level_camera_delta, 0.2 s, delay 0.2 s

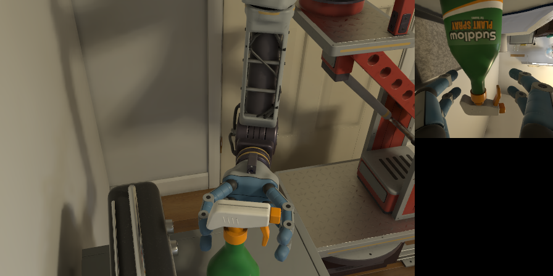R 50 501 399, -16 0 -99, 99 0 -16, 92, tips 18 -55 147, 18 54 146, -18 54 146, -18 -54 146. Camera 643, 0 62 79, 100 1 0

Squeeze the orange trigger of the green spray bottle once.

R499499495500500500498t500502500i500500500m500500500r500500500
